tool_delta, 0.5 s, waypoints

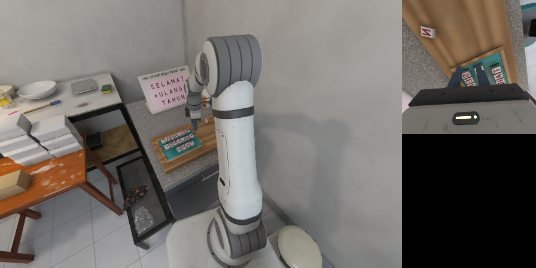R -34 535 579, 0 100 0, 19 0 -98, 34. Base. Head -17 46. Camera 637, 0 72 69, 100 0 0

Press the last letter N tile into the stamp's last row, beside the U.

R584409513501500535500
